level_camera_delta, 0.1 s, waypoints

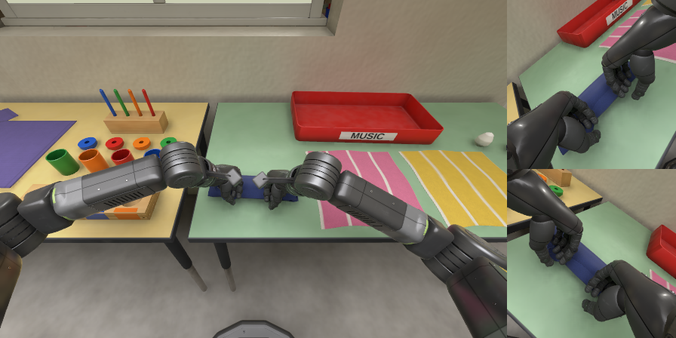R 47 484 322, -18 98 -12, -21 8 97, 11, tips 15 33 125, 21 60 125, 4 59 125, -12 58 121, -28 62 109. L -53 482 334, 15 98 -15, -40 -8 -91, 9, tips 15 -34 124, 21 -59 125, 4 -58 125, -12 -57 120, -28 -62 110. Base. Head 0 40. Camera 512, 0 74 68, 100 0 0

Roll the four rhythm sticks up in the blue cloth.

R500505491498500500501t500500500i500500500m500501500r500503501l500501500 L498507491498500500501t499501500i501499500m500498501r499494502l500500500 B500500500 E504500
